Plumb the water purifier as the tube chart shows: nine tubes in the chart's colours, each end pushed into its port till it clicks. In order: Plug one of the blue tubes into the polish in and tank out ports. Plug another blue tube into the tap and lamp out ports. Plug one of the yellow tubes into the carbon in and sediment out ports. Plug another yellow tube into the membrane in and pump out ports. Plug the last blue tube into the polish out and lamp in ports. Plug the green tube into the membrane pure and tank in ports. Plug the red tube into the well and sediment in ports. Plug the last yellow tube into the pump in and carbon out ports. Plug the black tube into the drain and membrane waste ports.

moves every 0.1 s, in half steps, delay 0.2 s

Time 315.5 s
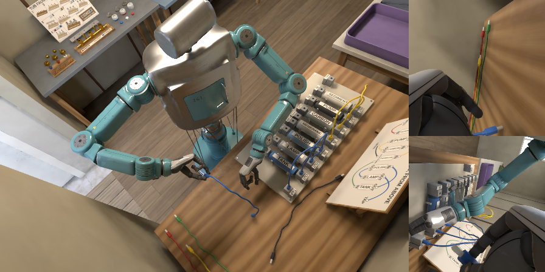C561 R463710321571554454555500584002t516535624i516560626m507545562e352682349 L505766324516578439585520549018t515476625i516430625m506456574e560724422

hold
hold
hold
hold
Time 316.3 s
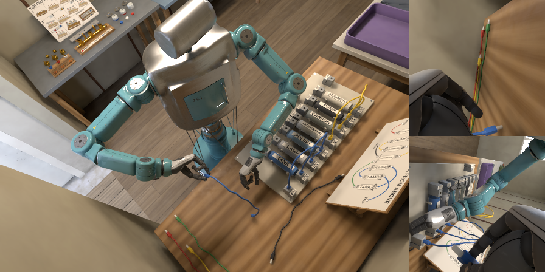C561 R463710320571554454555500584002t516535624i516560626m507545562e352682349 L505766324517577439585520549018t515476625i516430625m506456574e560724422

L496500487497500499500
L491502472495500497500
L484506453492500494500
L480510439487498492500
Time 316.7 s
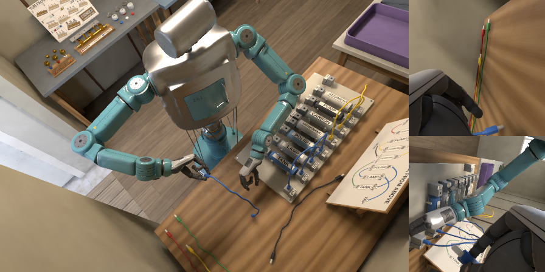C561 R463710320571554454555500584002t516535624i516560626m507545562e352682349 L504766322517576438585520549018t515476625i516430625m506456574e559724421

L480514435487498492500
L485518437487500492500
L495526441489500493500
L503536444492500494500
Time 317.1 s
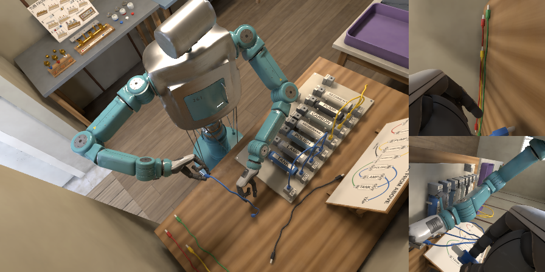C561 R463710320571554454555500584002t516535624i516560626m507545562e352682349 L501768309522570432586520548018t515476625i516430625m506456574e550726414

L509538451
L511534458497500499500
L509524472
L507516483
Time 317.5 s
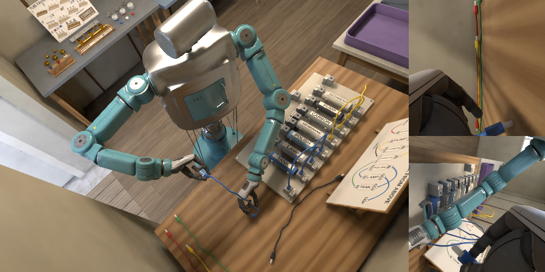C561 R463710320571554454555500584002t516535624i516560626m507545562e352682349 L502776298524566429586519547018t515476625i516430625m506456574e541725405

L503508491
L501502497
hold
hold
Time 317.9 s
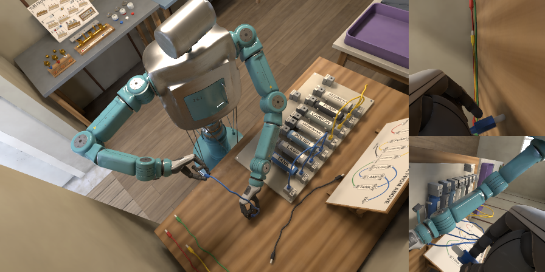C561 R463710320571554454555500584002t516535624i516560626m507545562e352682349 L503779294524566428586519547018t515476625i516430625m506456574e536723401

L495500497506502500500t500496500i500502500
L498502494512502498500t500494500i500505500
L503500495t500494500
Lt500495500i500505500
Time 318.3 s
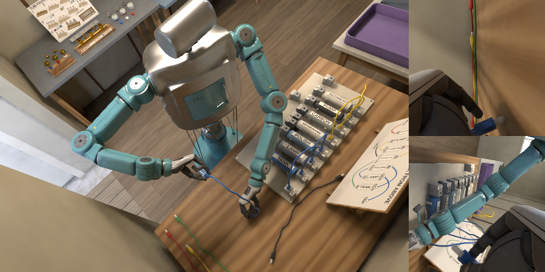C561 R463710320571554454555500584002t516535624i516560626m507545562e352682349 L502779294524567429587519546017t515475625i516430625m506456574e536721400

L501500502t500495500i500505500
Lt500495500i500505500
Rt503518493 Lt500495500i500505500
Lt500499499i500501499
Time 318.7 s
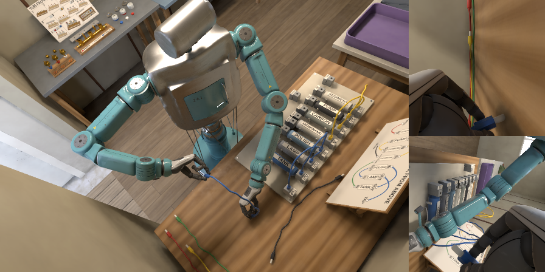C561 R463710320571554454555500584002t516535624i516560626m507545562e352682349 L503779294524569432587516547006t515467625i516437626m506456574e536718397

Lt501493497i501507497m500500499
Lt501486495i502513495m500500497
Lt502482494i503516495
L500498500m500500497
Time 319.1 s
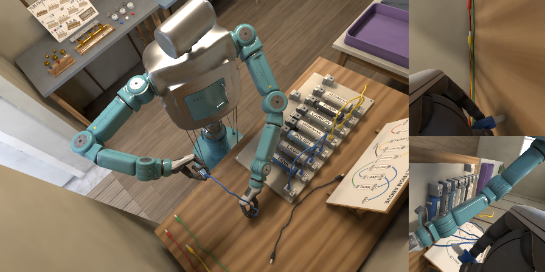C561 R463710320571554454555500584002t517536624i516561626m507545562e352682349 L503779294524569432587516547003t515466624i516439625m506456574e536718397

R501508497500504500500 L503490501502504499500m500500497
R502518493499508498500 L506480506504506499500t502484494m500500497
R504534488499516498500 L511462515506508498500m500500497
R504548482500524500500 L511448526508514497500
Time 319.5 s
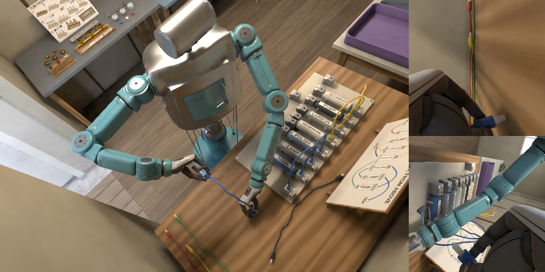C561 R463711320570554452557500582002t517536624i516561626m507545562e352682349 L503777294523569432588516545002t515465624i517440625m506456570e537716397

R507560477502532499500 L509434541509518497500t502485495i501516494m500500497
R508568474502534499500e511496490 L508432550510518499500
R509556478502528499500 L505444547510516499500m500500497
R507542483502522499500 L502456537508514499500
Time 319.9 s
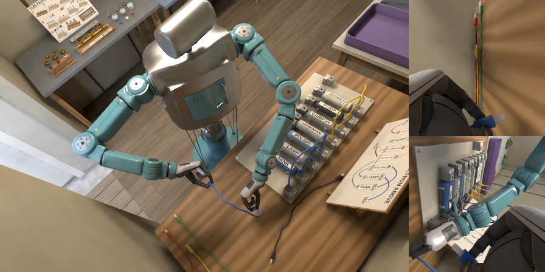C561 R464723315560554440571499570002t517536624i516561626m507545562e352684349 L505765301518572433592511537002t515465624i516440625m506456566e549703396

R506536487502518499500 L502462531508510497500m500499498
R507534489500518500500 L499462530508510497500
R509544484500522500500 L496454533508514499500
R511554477501528497500 L492442539508516499500
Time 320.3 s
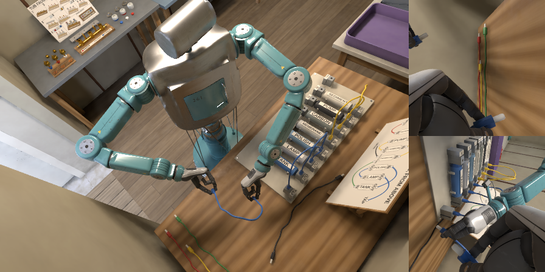C561 R465731312551554433580498559002t517536624i516561626m507545562e356684346 L505757308513575436595509529002t515465624i516440625m506456564e556686397

R515562474501532497500t501517494 L489430542509518497500
R519566475499536498500 L485422545511520496500e450366502
R523568475499538498500 L483416544513520496500e448376513
R532568477502538499500 L479416545513522496500e454398520
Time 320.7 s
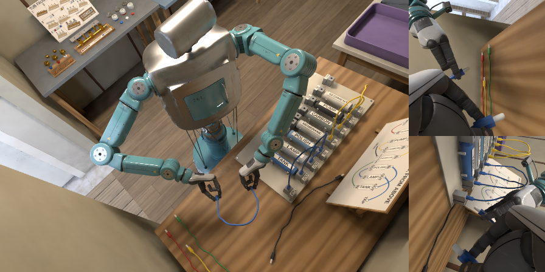C561 R468744307536555424591496540002t517536624i516561626m507545562e360701347 L503743317506579439598505517002t516465624i516440625m506455563e553663396

R542564480502538499500 L477416544514522497500e465416527
R551562483502538499500 L474418542514522497500e470428531
R554562486500534500500 L475422540511520496500e472440528
R555560488500526500500 L475430534509520497500e480452528
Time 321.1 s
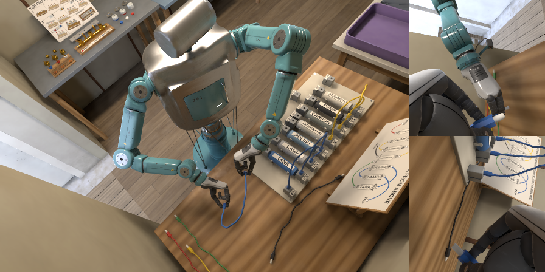C561 R475758301514556418599495513002t517536624i516560626m507545562e372722352 L499725327499584446600502502002t516465624i516440625m506455563e545641401

R549558490500518500500 L479442526509516497500e488468521
R542554492500510500500 L487462517508510497500e494482515
R531548498500504500500 L491478509504506499500
R522540501
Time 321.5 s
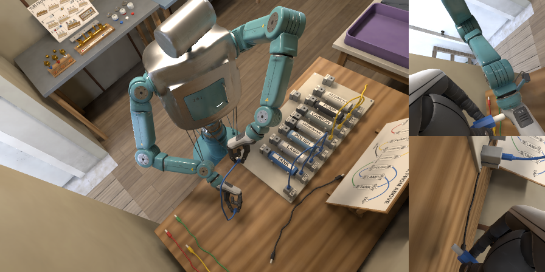C561 R485771299500556417600494496002t517536624i516560626m507545562e390735358 L494712334495588452599500490002t516465624i516440625m506455563e541630407

R511530503
R508518504 L500500500
R505510503
hold
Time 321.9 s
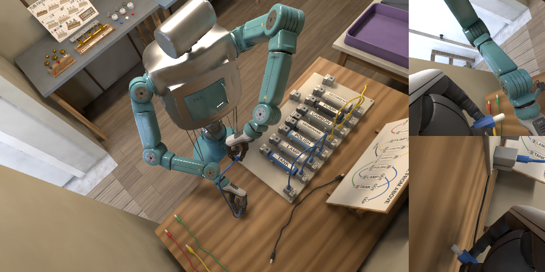C561 R489779299499556417600494495002t517536624i516560626m507545562e397739361 L493710335495588453599499488002t516465624i516440625m506455563e540629408

R500502500
hold
hold
hold
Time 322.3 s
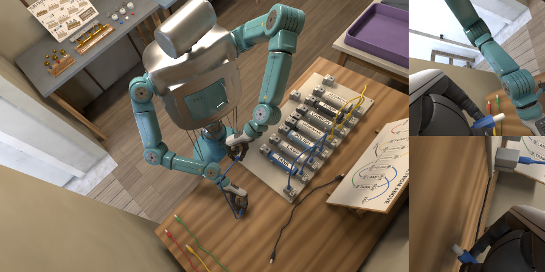C561 R489780299499556417600494495002t517536624i516560626m507545562e398740362 L493710335495588453599499488002t515465624i516440625m506455563e540629408

hold
Rt500516494i502483494
Rt500508498i501492498
R500500500506500500500t501500500i501500500
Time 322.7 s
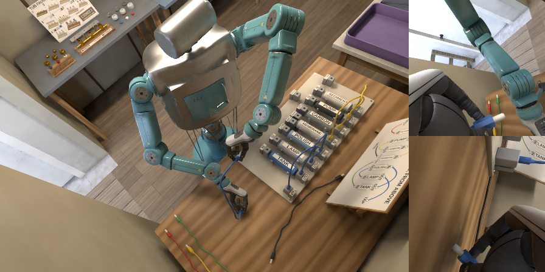C561 R489780299499556417600494495002t517536624i516560626m507545562e398739362 L493710335495588453599499488002t515465624i516440625m506455563e540629408

R500496500517500501500t500499500i500501500
R500494500528500501500t500499500i500502500
R502492499534498501500t500499500
R502492499536498501500t500494500i500505500m500500502
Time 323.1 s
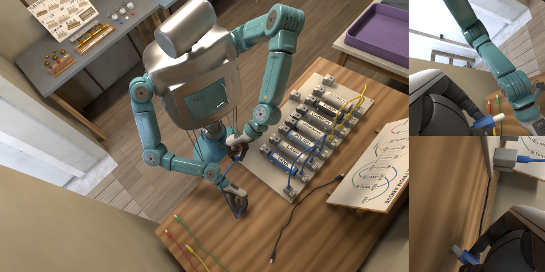C561 R489780299499561421600494495005t517534625i516562626m507545562e398738360 L493710335495588453599499488002t515465624i516440625m506455563e540629408

R500492500532500500500t499491500i499507500m500499507
R498494501523500501500m499500507
R500498500513500500500m499500506
Rm500500502
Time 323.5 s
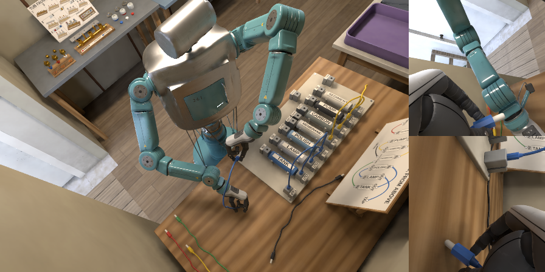C561 R489779300499579439600497494014t516527625i516568626m507544567e398731352 L493710335495588453599499488002t515465624i516440625m506455563e540629408

Rm500500502
Ri500499499m500500502
Rm500500502
Rm500500502
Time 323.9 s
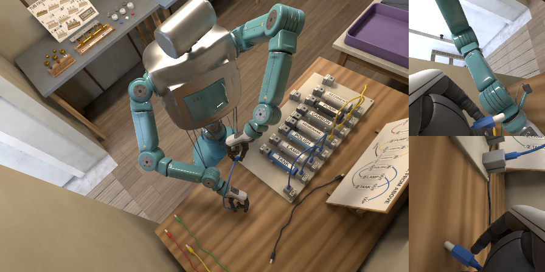C561 R489779300499582442600497494017t516525625i515570626m506544571e398730351 L493710335495588453599499488002t515465624i516440625m506455563e540629408

Rm500500502
hold
hold
hold
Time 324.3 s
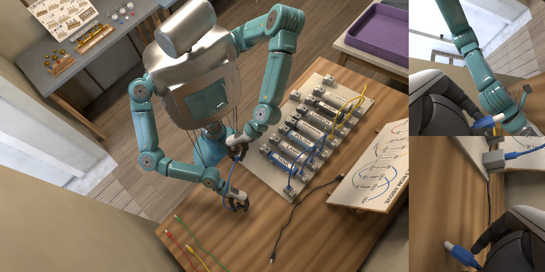C561 R489779300499582442600497494017t516525625i515569625m506544573e398730351 L493710335495588453599500488002t515465624i516440625m506455563e540629408

hold
R499500503499502496500
R497500505497506492500
R496502512496512487500 Lt501485495m500500499
R497502516494516483500
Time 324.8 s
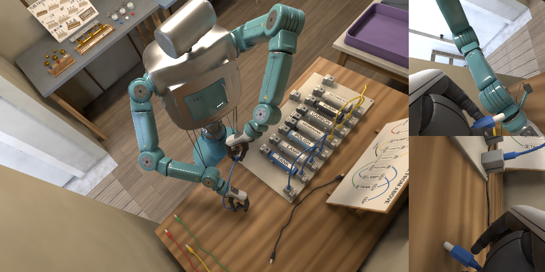C561 R489779301500581442600495493017t516525625i515569625m506544574e398730351 L493710335495588453599500488002t515465624i516440625m506455563e540629408

R497502518494518481500
R495502516494518481500
R496502512493514485500
R496500508494510489500
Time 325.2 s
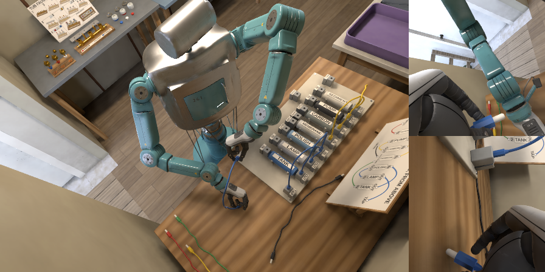C561 R489779304503579439597482482017t516525625i515569625m506544574e396737358 L493710335495588453599500488002t515465624i516440625m507455563e540629408

hold
hold
hold
R499502503498502501500t500503500i500498500
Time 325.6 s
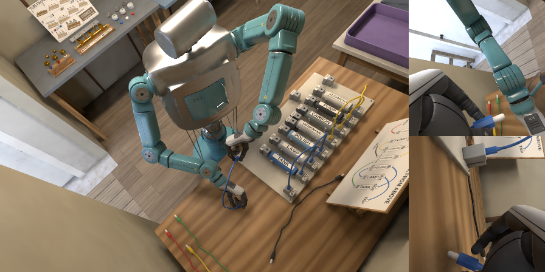C561 R488779305504577436594475476017t516525625i515569625m506544574e395741365 L493710335495588453599500488002t515465624i516440625m507455562e540629408

R499502504496502499500t500505500i500496500
R499502503t500505500
Rt499505500i499496500
Rt499504500i499496500
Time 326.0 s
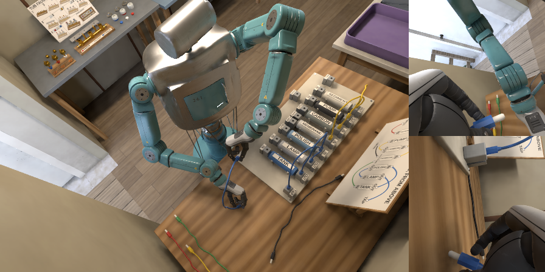C561 R488779305504576435594475476014t516527625i516568625m506544574e395742366 L493710335495588453599500488002t515465624i516440625m507455562e540629408

Rt499505500i500496500
Rt500505500i501495500
Rt500505500i500495500
Rt500503499i500497499
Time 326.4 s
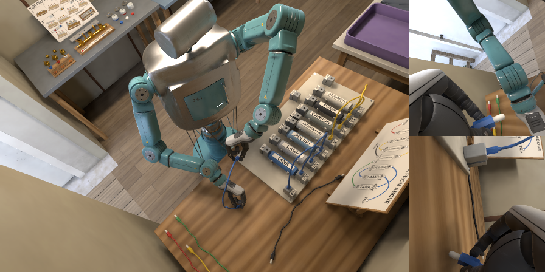C561 R488779305504576435594474476005t515533625i515563625m506544574e395742366 L493710335495588453599499488002t515465624i516440625m507455562e540629408

Rt501509497i501491497m500500498
Rt502516494i503485494m500500497
Rt502517493i503484494m500500497 L502500499
R497496499498496501500t502517494i503484494m500500497 L509506501496498501500
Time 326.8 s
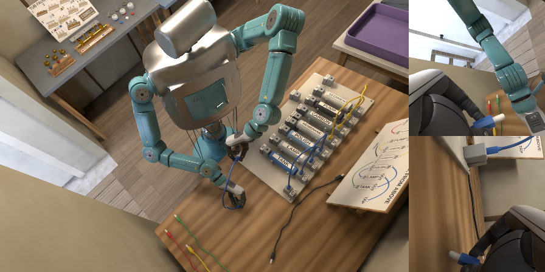C561 R488779305504576435594474476003t515534625i515561625m506544573e395742366 L493710335495588453599499488002t515465624i516440625m507455562e540629408

R495490497496492501500m500500497 L518512504492496501500e533510510
R491482497492488503500m500500497 L534522506487492500500e552520516
R486474496491482505500m500500497 L548532505480486498500e565528523
R482466496487476506500 L553546501476482497500e575546523
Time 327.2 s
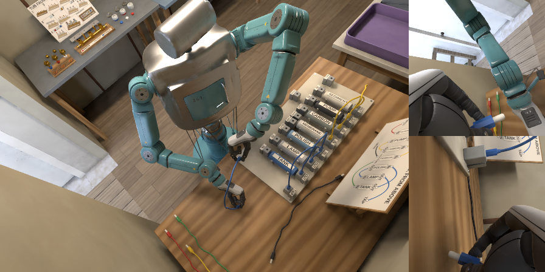C561 R487778305506574433595475480002t515536624i516561625m506544569e394741365 L496712335496586450600499490002t515465624i516440625m507455562e543630409

R482460497485472507500m500500497 L551556494472482499500e582570517
R485460505485470507500 L541568484470482499500
R487458513484468508500m500500497 L532578475470480497500
R489460518484468508500 L525582468470480497500
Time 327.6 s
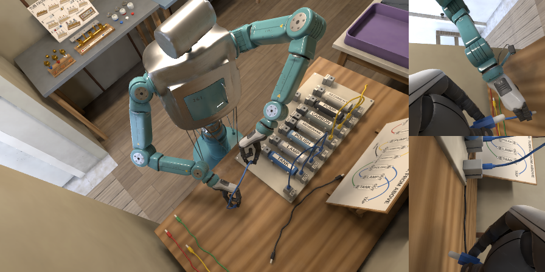C561 R484770304515568428598478500002t515536624i516561625m506544565e385735359 L507722334504576435600498503002t515465624i516440625m507455562e559640413

R492458520485470507500 L523582467470480497500
R492458522485470507500 L521574468472482499500
R493458523484468508500 L518564473477484499500
R493458523484468508500 L511546482483490499500
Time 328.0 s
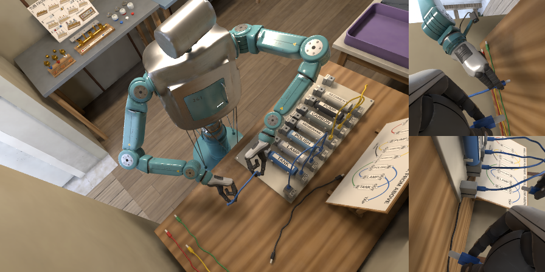C561 R482761308529560425596485525002t515536624i516561625m506544563e376725352 L513739326516560421598499518002t515465624i516440625m507455562e572668413

R494458521485470507500 L506528487487494498500
R494462519487472506500 L502512493
R494470515489476506500
R495478510491484505500
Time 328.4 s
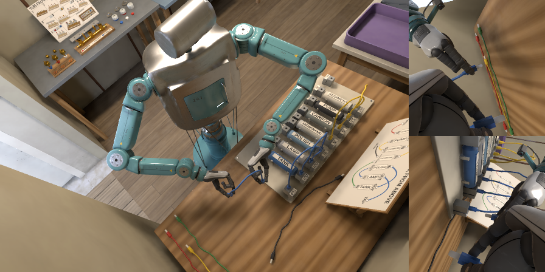C561 R481751313543553427588495547002t515536624i516561625m506544563e371713346 L516747322522550417597500526002t515465624i516440625m507455562e573689415

R498486507494490502500
hold
hold
R500500500
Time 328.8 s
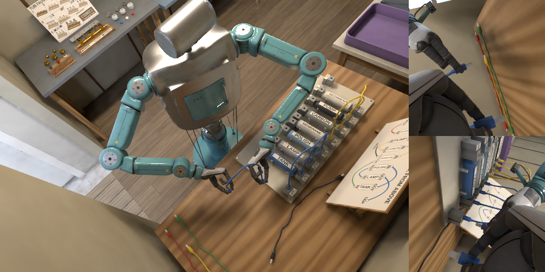C561 R481747315549550429582500557002t515536624i516561625m506544563e369704343 L516747322522550416597500525003t515465624i516440625m507455562e573690416

hold
hold
hold
hold
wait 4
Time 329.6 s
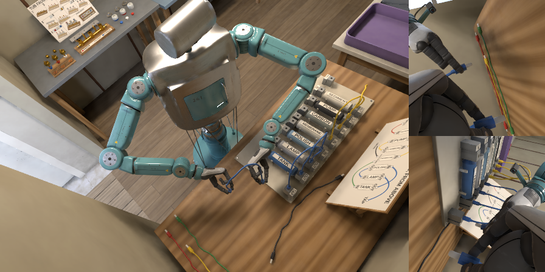C561 R480747315549550429582500557002t515536624i516561625m506544563e368704343 L516747322522550416597500525003t515465624i516440625m507455562e573690416

Rt503516494m500501499
hold
hold
hold
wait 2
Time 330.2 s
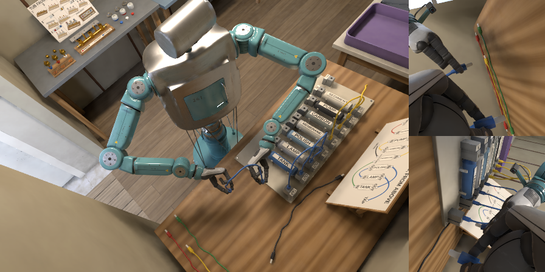C561 R481747315549550429582500557002t516536624i516561625m506545562e368704343 L516747322522550416597500525003t515465624i516440625m507455562e573690416

hold
hold
hold
hold
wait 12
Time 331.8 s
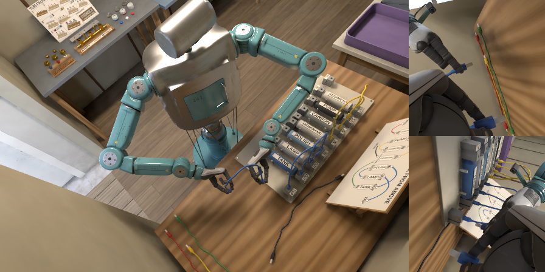C561 R481747315549550429582500557002t517536624i516561625m506545562e368704343 L516747322522550416597500525003t515465624i516440625m507455562e573690416

hold
hold
Rt500516495i502483494
hold
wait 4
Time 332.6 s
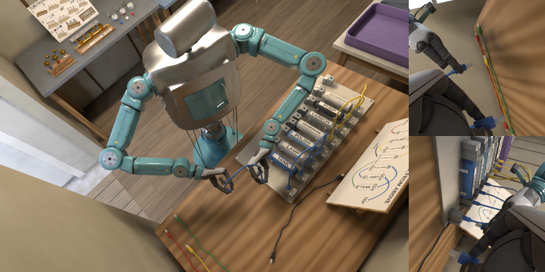C561 R481747315549550429582500557003t516535624i516561625m507545562e368704343 L516747322522550416597500525003t515465624i516440625m507455562e573690416

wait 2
Lt503484494
hold
B500501500
B495503505
B484507516
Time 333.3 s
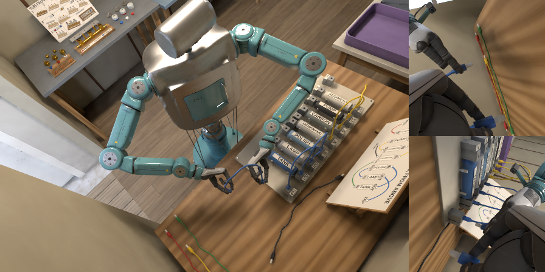C561 R481747316549550429582500557003t516535624i516561625m507545562e368704343 L516747322522550416597500525003t515465624i516440625m507455562e573690416

B471512528
B460517539
B452521547
L501500502 B447522552
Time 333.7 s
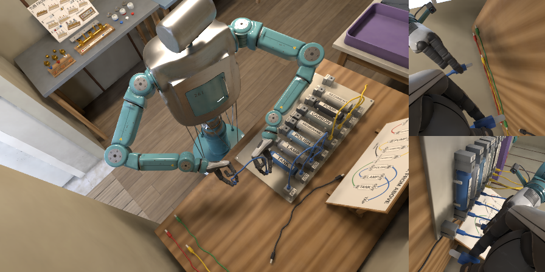C561 R488747327554550432579499562003t516535624i516561625m507545562e373704347 L523747336527550418595500531003t515465624i516440625m507455562e574690429

B446522554
B447522553
B452520548
B460517540
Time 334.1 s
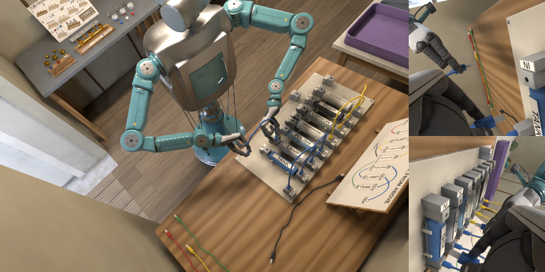C561 R505747361564550442567500574003t516535624i516561625m507545562e388704360 L538747375540550423589500546003t515465624i516440625m507455562e573690473

B471512530
B483507518
hold
hold
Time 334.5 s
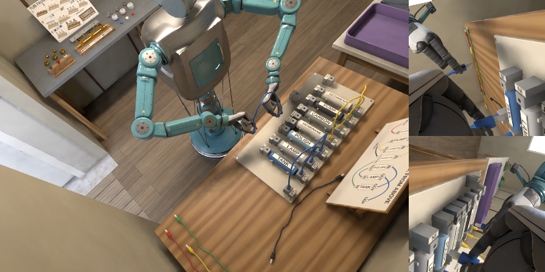C561 R513747386570550449559500581003t516535624i516561625m507545562e398704373 L544747404548550428583500556003t516465624i516440625m507455562e567690509

hold
hold
Rt499516494
hold
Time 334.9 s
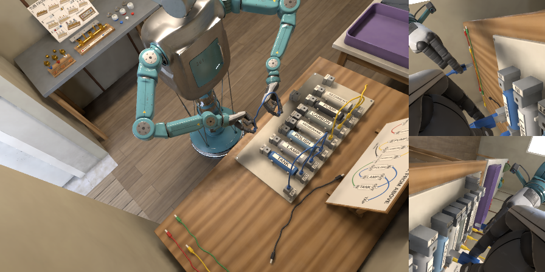C561 R513747385570550450558500581003t516535624i516561625m507545562e398704374 L544747403549550428583500556003t516465624i516440625m507455562e567690511

hold
hold
hold
hold
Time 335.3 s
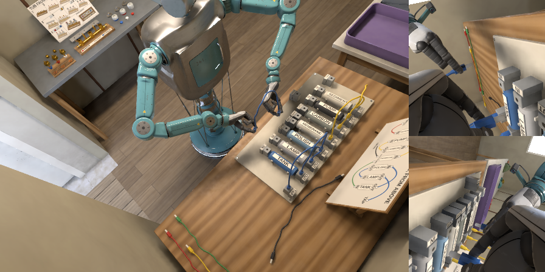C561 R513747385570550450558500581003t515535624i516561625m507545562e398704374 L544747404549550428583500556003t516465624i516440625m507455562e567690511

hold
Le499520509
Le497536518
Lt501485495e494542521
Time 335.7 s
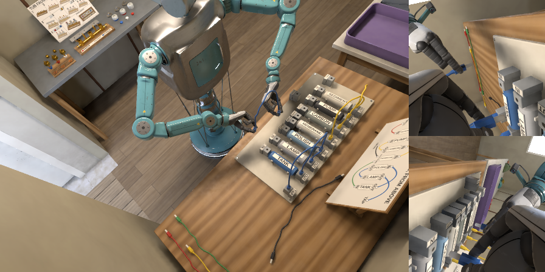C561 R513747386571550450558500581003t514535624i516561625m507545562e398704374 L544747404549550428583500556003t516465624i516440625m507455562e567690511

Le494542519
Le491544518
Le489544516
Rt502516494 Le486546515
